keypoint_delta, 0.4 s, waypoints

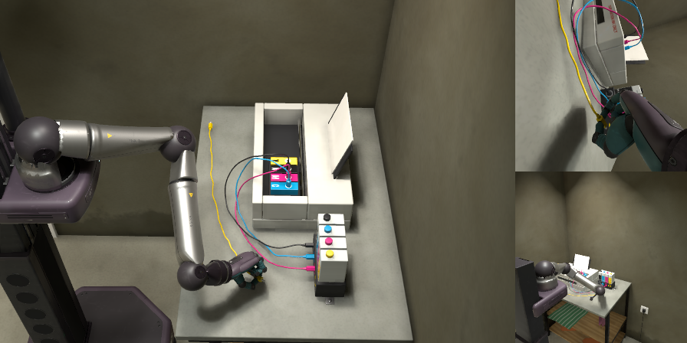R 9 1410 921, 62 78 -12, 46 -24 86, 1, tips 19 35 106, 18 58 107, 6 45 63, -11 44 55, -22 42 51. Base. Camera 1448, 0 73 69, 100 0 0

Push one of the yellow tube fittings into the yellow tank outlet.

R588505456508495585490494581t501520487i505481486m500500500r500500500l501500500 B500500500
